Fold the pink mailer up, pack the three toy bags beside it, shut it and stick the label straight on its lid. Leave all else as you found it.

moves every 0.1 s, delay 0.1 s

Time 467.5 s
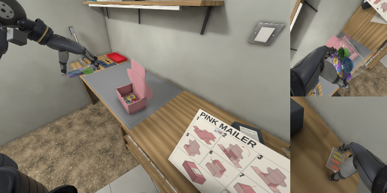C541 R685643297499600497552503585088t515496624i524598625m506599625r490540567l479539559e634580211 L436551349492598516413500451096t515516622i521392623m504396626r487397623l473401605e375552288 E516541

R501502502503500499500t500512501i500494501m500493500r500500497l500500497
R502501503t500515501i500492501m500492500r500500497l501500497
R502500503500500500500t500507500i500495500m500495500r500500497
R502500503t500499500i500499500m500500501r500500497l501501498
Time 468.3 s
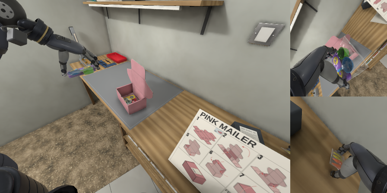C541 R686644300499600499552501585065t515508625i524589625m506589625r490540561l479540555e633582212 L436551349492598516413500451096t515516622i521392623m504396626r487397623l473401605e375552288 E516541

R502499503499500501500t500505499i500496500m500496500
R502500503498500501500t500505499i500496500m500496500r500501499
R501500503498500501500t500506499i500495500m500495499
R501499503498500501500i500495500m500495500
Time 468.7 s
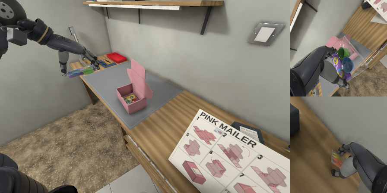C541 R687643301497600497552504585054t515515624i524584626m506584625r490541560l479540554e633583216 L436551349492598516413500451096t515516622i521392623m504396626r487397623l473401605e375552288 E516541

R502499503498500501500t500504500i500495500m500495500
R502500503498500501500t500504500i500494500m500495500
R502500503498500501500t500505500m500495500
R502501503498500501500t500505500i500495500
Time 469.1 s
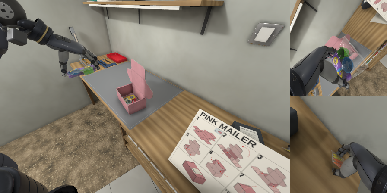C541 R688643302496600495552507585046t515518624i524580626m506579625r490541560l479540554e633584220 L436551349492598516413500451096t515516622i521392623m504396626r487397623l473401605e375552288 E516541

R502502503498500501500t500505499m500496499
R502502503498500501500l500500501
R502501503
R502497504t501503500i499497499
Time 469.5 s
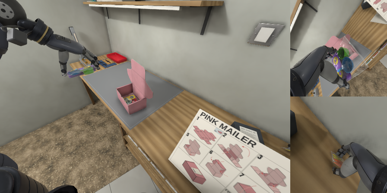C541 R689642303495600492552509585039t515522623i524577626m506576624r490541560l479540554e633584223 L436551349492598516413501451096t515516622i521392623m504396626r487397623l473401605e375552289 E516541

R502493503501500499500t501504500i499495499m500496500
R502489502503500498500t500505500i500495499l500500499
R502488502504500498500t500505500i500496500m500496500
R502489502505500497500t500506499i500496500m500496500r500501499
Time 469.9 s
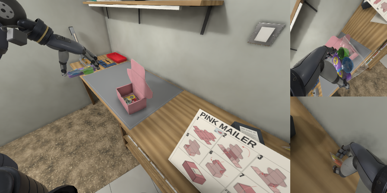C541 R689639305496600495552506585030t516526623i523572625m506572624r490541560l478540555e633583222 L436551349492598516413500451096t515516622i521392623m504396626r487397623l473401605e375552288 E516541

R501492501505500497500t499500501i500497501m500497501r500499506l501499505
R500496501t499500501i500497500m500497501
Ri501496501m500497501
Rt500502501i500495500m500496500
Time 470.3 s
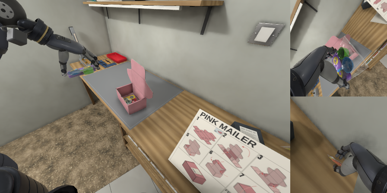C541 R690636305499600500552500585025t515528624i523568625m506568625r490540565l479539559e633583219 L436551349492598516413500451096t515516622i521392623m504396626r487397623l473401605e375552288 E516541

Rt500503500i500495500m500495500
Rt500504500i500494500m501495500
Rt500504500i500495500m501495500
R500499500t500504500i500495500m500495500
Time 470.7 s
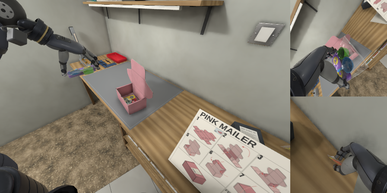C541 R690637305499600500552501585016t515531624i524562626m506562625r490540566l479539559e633583219 L436551349492598516413500451096t515516622i521392623m504396626r487397623l473401605e375552288 E516541

Rt500504500i500494500m500495500
Rt500504500i500494500m500495500
Rt500504500i500497500m500495500
Rt500501500i500497499m500499500
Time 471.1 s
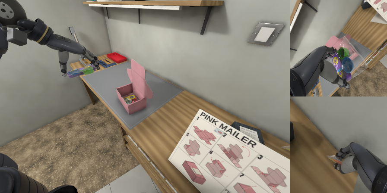C541 R690636305499600500552500585007t515535625i524557626m507557626r490540566l479539559e633582219 L436551349492598516413500451096t515516622i521392623m504396626r487397623l473401605e375552288 E516541

R500500499499500499500t501506498i499495498m499497498r500500499
Rt501512496i498492497m499495497r500500497l500500497
R500501500500500500500t502515495i498492497m499494497
Rr500500497
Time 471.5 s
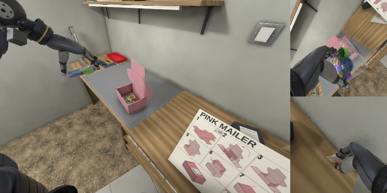C541 R690636305500600499552501585004t515536624i524555626m506556625r490540564l479539558e633582219 L436551349492598516413500451096t515516622i521392623m504396626r487397623l473401605e375552288 E516541

R500500500r500500497l501501498
Rm500495498l501501498 L500500501
Rr500500497l501501498
Rl500500498
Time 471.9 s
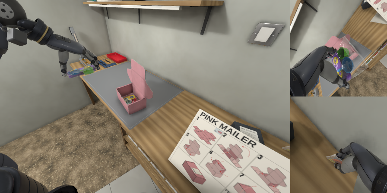C541 R690636305500600500552501585003t515536624i524555625m506555625r490541561l479540555e633582219 L436551349492598516413500451096t515516622i521392623m504396626r487397623l473401605e375552288 E516541

Rt501515495r500500497l500500498
hold
Rr499501497l500501498 L500500500
R501496501503500498500
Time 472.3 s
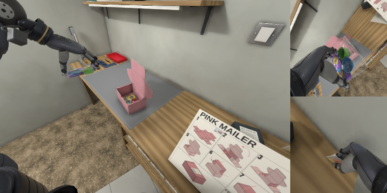C541 R690636305500600500552501585003t515536624i524555625m506555625r490541558l479541553e633582219 L436551350492598516413500451096t515516622i521392623m504396626r487397623l473401605e375552288 E516541

R501493501507500496500
R501493502507500496500r500501499l500501499
R501496502505500497500
hold
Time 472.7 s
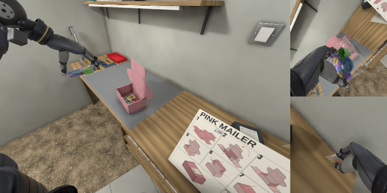C541 R691634307505600508552490585003t515536624i524555625m506555625r490542556l478542551e633582215 L436551350492598516413500451096t515516622i521392623m504396626r487397623l473401605e375552289 E516541

hold
R500500501
hold
R499498500 Lt499487503r500502500
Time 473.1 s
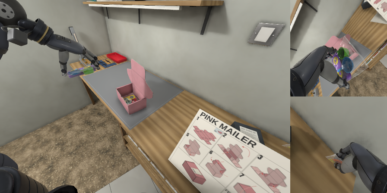C541 R691634307505599509552490585003t515536624i524555625m506555625r490542556l478542551e633582215 L436551350492598516413500451096t515516622i521392623m504396626r487397623l473401605e375552288 E516541

R497485498
R493470496
R484460497502496499500
R474457499503492499500
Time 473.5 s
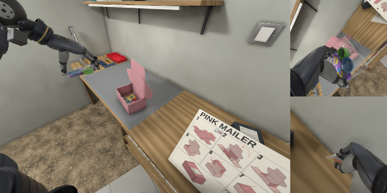C541 R687623306506599510550489586003t515536624i524555625m506555625r490542556l478542551e635575210 L436551350492598516413500451096t515516622i521392623m504396626r487397622l473401605e375552288 E516541

R463458503501488499500
R454459507499486500500
R449462507492486503500
R448464504486488506500
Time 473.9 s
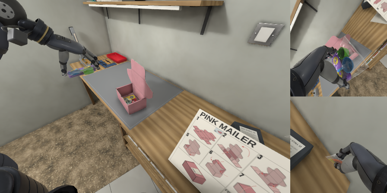C541 R669606308504600507533492594003t515536624i524555625m506555625r490542556l478542551e636566205 L436551350492598516413500451096t515516622i521392623m504396626r487397622l473401605e375552289 E516541

R448464502488487505500
R449463501496486502500
R450462500505486500500
R453462499512486499500
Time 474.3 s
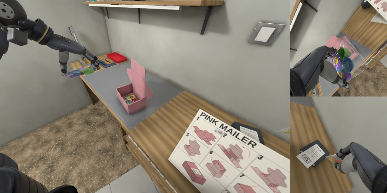C541 R647590308501600501515499599003t515536624i524555625m506555625r490542556l478542551e637565207 L436551350492598515413500451096t515516622i521392623m504396626r487397622l473401605e375552288 E516541

R469475500511490499500
R488490501
hold
hold
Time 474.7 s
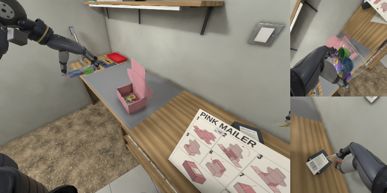C541 R639584309502599511506489599003t515536624i524555625m506555625r490542556l478542551e637557202 L436551350492598516413501451096t515516622i521392623m504396626r487397622l473401605e375552289 E516541

R501500500500500501500
hold
B500500499
B499500496
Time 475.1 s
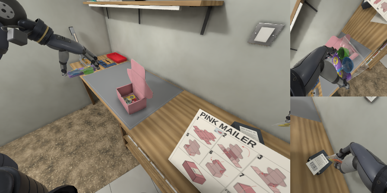C541 R640584309501599511506489599003t515536624i524555625m506555625r490542556l478542551e637557202 L436551350492598516413500451096t515516622i521392623m504396626r487397622l473401605e375552289 E516541

B498500491
B498500484
R500500499t500515495r500501499 B497500479
L501500500 B496500474
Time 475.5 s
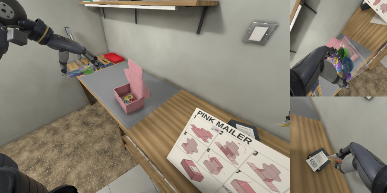C541 R640584309501599511506489599003t515536624i524555625m506555625r490543556l478542551e637557202 L436551350492598516413500451096t515516622i521392623m504396626r487397622l473401605e375552288 E516541

B495500469
R500500499 B495500464
B494500460
R501500499 B493500455
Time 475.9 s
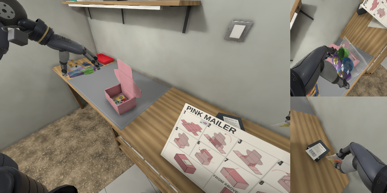C541 R640584308501599510506489599003t514536624i524555625m506555625r490543555l478542551e636557202 L436551350492598516413500451096t515516622i521392623m504396626r487397622l473401605e375552288 E516541

B492500450
B491500446
B490500442
R500499499500501500500 L501500500 B490501438
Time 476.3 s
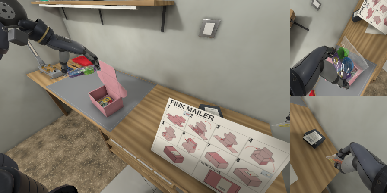C541 R640584308500599510506490599003t514536624i524555625m506555625r490543555l478542551e636556202 L436551350492598515413500451096t515516622i521392623m504396626r487397622l473401605e375552288 E516541

B490501433
R500500499 B489501431
B488501428
B488501425
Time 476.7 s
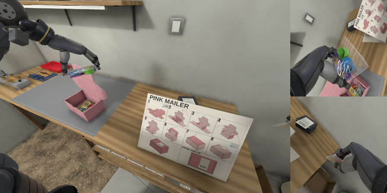C541 R640584308501599510507490599003t514536624i524555625m506555625r490543555l478542551e637556205 L436552350492598515413500451096t515516622i521392623m504396626r487397622l473401605e373552286 E516541

L500499499 B488501422
B487501420
B487501418
B487501416
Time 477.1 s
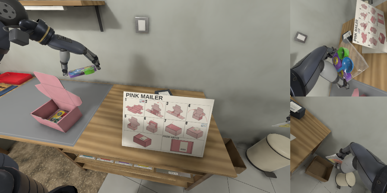C541 R640584308500599510507490599003t514536624i524555625m506555625r490543555l478542551e636555201 L436551350492598515413500451096t515516622i521392623m504396626r487397622l473401605e375552289 E516541

B487501414
B486501413
B486501412
B486501412
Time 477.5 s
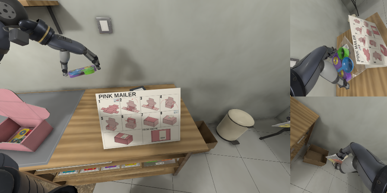C541 R640584308500599510507490599003t514536624i524555625m506555625r490543555l478542551e636555201 L436551350492598515413500451096t515516622i521392623m504396626r487397622l473401605e375552289 E516541

R500499499 B486501411
B486501412
B486501412
B486501413
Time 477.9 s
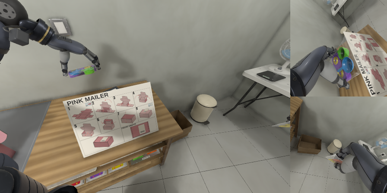C541 R640584308500599510507490599003t514536624i524555625m506555625r490543555l478542551e636555201 L436551350492598515413500451096t515516622i521392623m504396626r487397622l473401605e375552289 E516541

B486501414
B487501416
B487501417
B487501419
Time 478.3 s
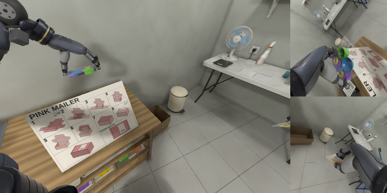C541 R640584308500599510507489599003t514536624i524555625m506555625r490543555l478542551e636555201 L436551350492598515413500451096t515516622i521392623m504396626r487397622l473401605e375552289 E516541

B487501422
B488501425
R499500500 B489501428
B489501431
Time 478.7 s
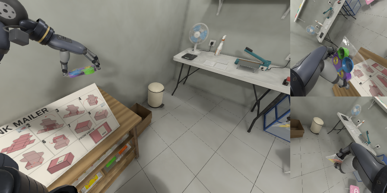C541 R640584308500599511507489599003t514536624i524555625m506555625r490543555l478542551e636555201 L436551350492598516413500451096t515516622i521392623m504396626r487397622l473401605e375552289 E516541

B490501435
B490501439
L499500499 B491501443
B491501447
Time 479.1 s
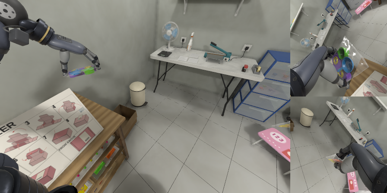C541 R640584308500599510507489599003t514536624i524555625m506555625r490543555l478542551e636555201 L436551350492598515413500451096t515516622i521392623m504396626r487397622l473401605e375552289 E516541

L499500500 B492501451
R500500501 B493501455
B494501460
R499500501 B495501465
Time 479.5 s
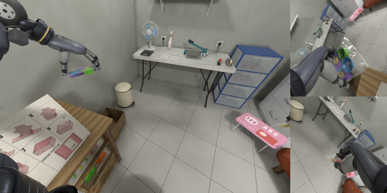C541 R640584308501599511507489599003t514536624i524555625m506555625r490543555l478542551e637556204 L436551350492598516413500451096t515516622i521392623m504396626r487397622l473401605e374552287 E516541

L499500500 B495501470
B496501475
B497501481
B498501486
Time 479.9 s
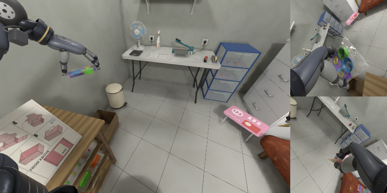C541 R640584308501599511507489599003t514536624i524555625m506555625r490543555l478542551e636556202 L436551350492598516413500451096t515516622i521392623m504396626r487397622l473401605e375552289 E516541

R499500502 L499500500 B499501490
hold
R500500500 B497501499
B491501500
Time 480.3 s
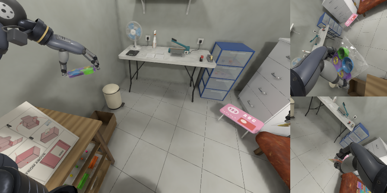C541 R639584309500599510507490599003t514536624i524555625m506555625r490543555l478542551e636558202 L436551350492598516413500451096t515516622i521392623m504396626r487397622l473401605e375552288 E516541

B483501501
B476501504
B469500506
Rt501516494m500496498 B463500508
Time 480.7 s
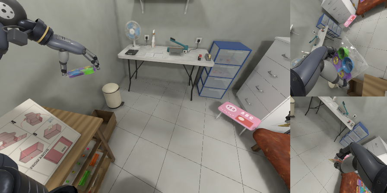C541 R639584308500599510507490599003t514536624i524555625m506555625r490543555l478542551e637557203 L436551350492598515413500451096t515516622i521392623m504396626r487397622l473401605e375552290 E516541

B457500507
B451500506
B445500506
B441499506
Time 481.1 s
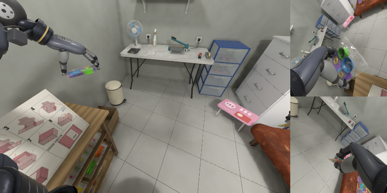C541 R639584308500599510507490599003t515537624i524555626m506555625r490543555l478542551e636557202 L436551350492598515413500451096t515516622i521392623m504396626r487397622l473401605e375552288 E516541

B437499506
B433499505
B430499503
R500499499500499500500 B429499503
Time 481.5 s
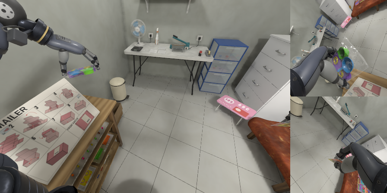C541 R639584308501599510507490599003t515537624i524555626m506555625r490543555l478542551e638557205 L436551350492598515413500451096t515516622i521392623m504396626r487397622l473401605e376552292 E516541

B427499502
B426499502
R500500500 B426499501
B427499501
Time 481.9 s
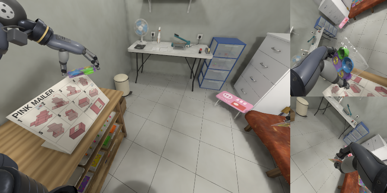C541 R639584309500599510506490599003t515537624i524555626m506555625r490543555l478542551e637558202 L436551350492598516413500451096t515516622i521392623m504396626r487397622l473401605e375552288 E516541

B429499500
B431499500
B434499499
B437499499
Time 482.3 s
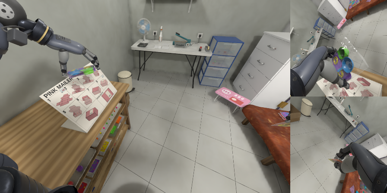C541 R639584309500599510506490599003t515537624i524555626m506555625r490543555l478542551e637558202 L436551350492598516413500451096t515516622i521392623m504396626r487397622l473401605e375552288 E516541

B441500498
B446500498
B452500499
B457500501
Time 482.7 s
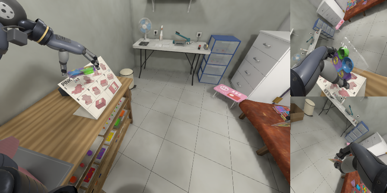C541 R639584309500599511506489599003t515537624i524555626m506555625r490543555l478542551e637558203 L436551350492598516413501451096t515516622i521392623m504396626r487397622l473401605e375552289 E516541

B463500500
B470500500
B477500500
B484500501
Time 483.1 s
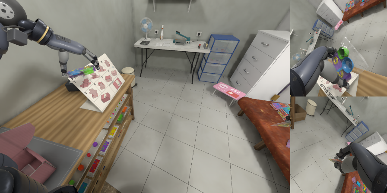C541 R639584309501599511506489599003t515537624i524555626m506555625r490543555l478542551e637558203 L436551350492598516413501451096t515516622i521392623m504396626r487397622l473401605e375552289 E516541

B491500501
B497500502
B500500506
B501500513
